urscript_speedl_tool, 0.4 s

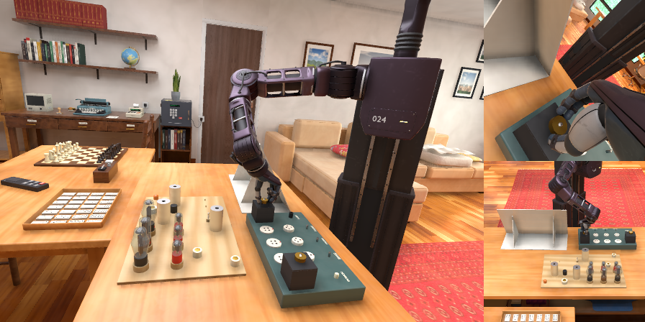R 104 349 774, 0 100 -1, 85 0 53, 29, tips 12 18 104, 20 59 105, 5 60 105, -8 33 55, -18 32 50. Base. Camera 1259, 2 28 96, 100 -8 0

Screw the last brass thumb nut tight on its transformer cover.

speedl(in_tool([0.000, 0.000, 0.001, 0.01, -0.02, -1.57]), a=5)
rq_move(186)
set_thumb([0.000, 0.012, 0.000])
set_index([0.000, -0.013, 0.000])
set_middle([0.000, -0.014, 0.000])
set_ring([0.000, 0.000, 0.000])
set_little([0.000, 0.000, 0.000])
set_base([0.000, 0.000, 0.000])
